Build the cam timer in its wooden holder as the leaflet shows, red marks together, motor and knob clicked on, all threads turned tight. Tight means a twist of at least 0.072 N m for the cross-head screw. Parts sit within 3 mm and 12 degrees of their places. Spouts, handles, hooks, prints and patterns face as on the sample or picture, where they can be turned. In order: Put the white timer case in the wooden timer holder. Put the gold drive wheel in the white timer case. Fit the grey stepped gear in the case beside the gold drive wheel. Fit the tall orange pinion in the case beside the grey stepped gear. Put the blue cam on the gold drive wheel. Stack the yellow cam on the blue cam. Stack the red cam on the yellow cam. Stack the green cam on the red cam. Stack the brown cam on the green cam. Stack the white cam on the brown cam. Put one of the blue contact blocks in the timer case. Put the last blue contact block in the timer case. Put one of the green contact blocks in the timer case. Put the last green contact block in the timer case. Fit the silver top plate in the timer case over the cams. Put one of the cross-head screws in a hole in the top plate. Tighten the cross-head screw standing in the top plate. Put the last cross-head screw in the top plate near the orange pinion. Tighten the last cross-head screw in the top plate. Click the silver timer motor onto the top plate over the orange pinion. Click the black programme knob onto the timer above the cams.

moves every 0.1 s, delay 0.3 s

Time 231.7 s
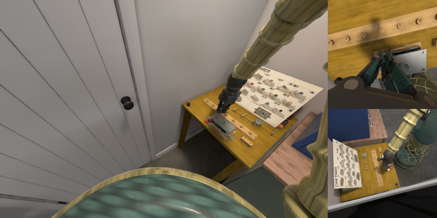C545 R596633376503600500503500400008e568478310

hold
R501500499
hold
hold
hold
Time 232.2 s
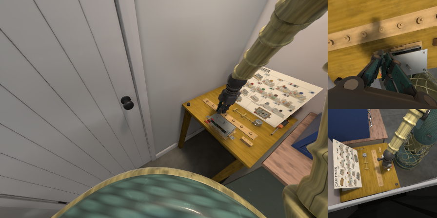C545 R596633376503600500503500400008e568478310

R499502500500500499500
R499504500
R499506500500499499500
R499506500
R499506500
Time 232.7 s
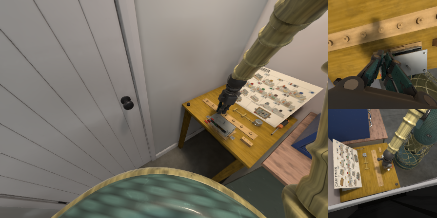C545 R596634376504600500503500400008e568478311

R499507500
hold
R499507500
hold
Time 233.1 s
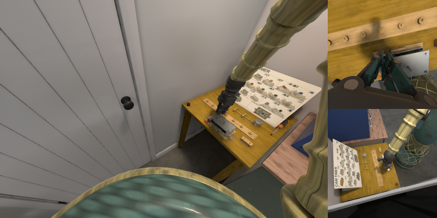C545 R596635376504600500504500400008e568479312

hold
R500503499
R500499499
R500496499e499498497
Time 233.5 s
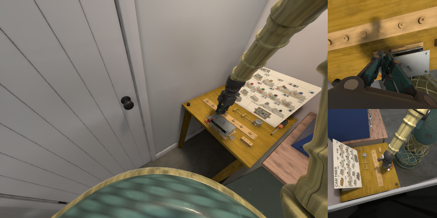C545 R595635376504600500504500400008e568479312

R500493499e499496496
R500494499e499497497
R500497500e499499499
hold
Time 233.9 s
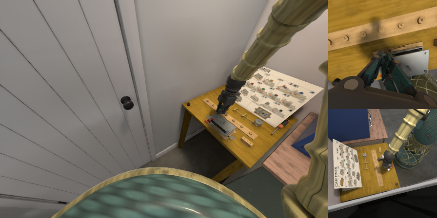C545 R595633376504600500504500400008e568478311

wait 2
R499502501500500501500
R499505502499500502500
R500506501
R499507500500500501500
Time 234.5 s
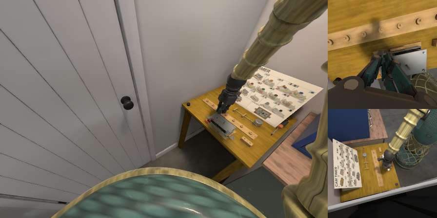C545 R595632376504600500504500400008e568478310

R499506500
R500506500
hold
R501503500
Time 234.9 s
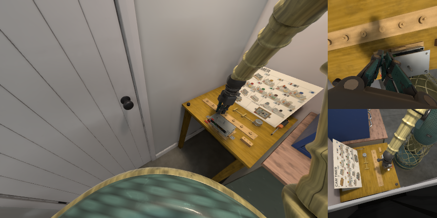C545 R595635377502600499504499400008e570479312

hold
hold
hold
hold
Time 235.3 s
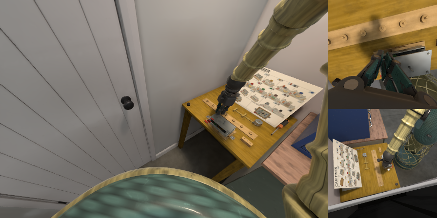C545 R595635377502600499504499400008e571480312

R501503499500506499500
R500503498500517499500
R500503496500529499500
R499503495500538500500e475504507
R499503494500544500500e471505508
R497502495500545499500e466506508
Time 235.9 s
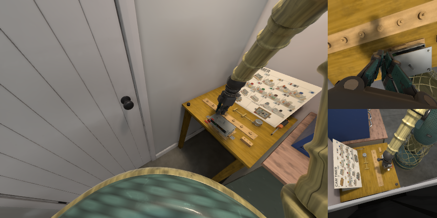C545 R595635376502600499487500401008e566480313

R496502496499545499500
R495502497499545500500
R495502498500542500500
R495501498500534500500e480506504
